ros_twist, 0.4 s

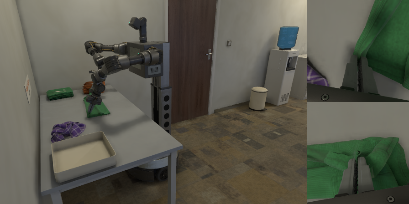R 482 -230 903, 59 4 -81, 4 -100 -2, 4. L 585 106 832, 43 -13 -90, -90 0 -43, 4. Base. Camera 835 1636 1454, -44 -82 -36, -88 48 -2

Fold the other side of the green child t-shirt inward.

right_twist: {linear: {x: -0.081, y: 0.005, z: -0.123}, angular: {x: 0.04, y: -0.15, z: -0.09}}
right_gripper: {position: 0.006}
left_twist: {linear: {x: -0.019, y: 0.000, z: -0.031}, angular: {x: 0.00, y: -0.21, z: 0.02}}
left_gripper: {position: 0.006}
cmd_vel: {linear: {x: 0.000, y: 0.000}, angular: {z: 0.000}}
